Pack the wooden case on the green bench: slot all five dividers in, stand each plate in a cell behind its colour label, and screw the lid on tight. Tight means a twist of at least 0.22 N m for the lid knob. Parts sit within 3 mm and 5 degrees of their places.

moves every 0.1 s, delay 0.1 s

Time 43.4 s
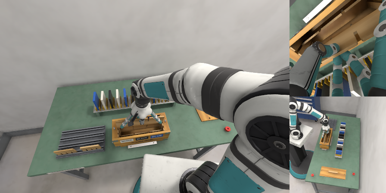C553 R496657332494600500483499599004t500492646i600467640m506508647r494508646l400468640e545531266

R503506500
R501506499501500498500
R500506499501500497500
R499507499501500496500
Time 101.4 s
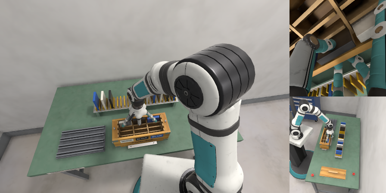C553 R492679345500600500483500599025t500481645i596469643m511518646r489518645l401468640e530540288

R501489499m495488494l499500499
R501487498m497488494r503489495l503501501
R501486498m498488495r502489495l506502503
R501486498
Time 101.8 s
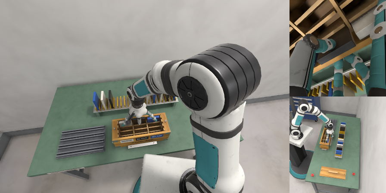C553 R492676345500600500483500599024t500481646i595469643m510518645r490518645l402468640e531539286

R501487498m499488495l506502503
R501490498r501489495
R501493498t500513493m495490494r505491495l503501502
hold
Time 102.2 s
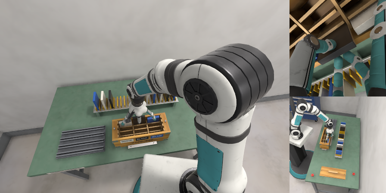C553 R492672344500600500483500599021t500482645i595469643m510517646r490515644l409471644e533538284

Rm496496498
Rr503495498
R500498500r502495498
R501497499t500510495
